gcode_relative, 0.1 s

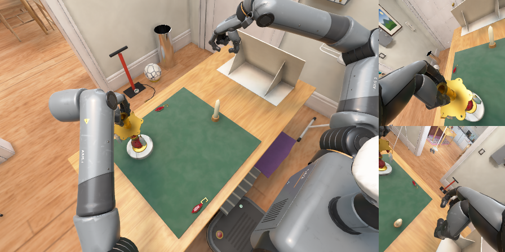R 571 -273 341, -11 -5 -99, 98 16 -11, 16, tips 17 23 107, 26 69 109, 6 44 74, -13 40 66. L 671 153 257, 2 -1 -100, -59 81 -2, 25, tips 16 -21 124, 25 -63 126, 6 -62 125, -14 -43 56. Camera 240 243 762, 39 -37 -84, -72 -70 -3

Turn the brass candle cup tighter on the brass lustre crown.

T1 G91 G1 X0.0 Y0.0 Z0.0 A0.0 B0.0 C0.0 S16.3
T2 G91 G1 X0.0 Y0.0 Z0.0 A0.0 B0.0 C0.0 S26.3
T2 M100 (thumb) -0.2 1.8 0.3
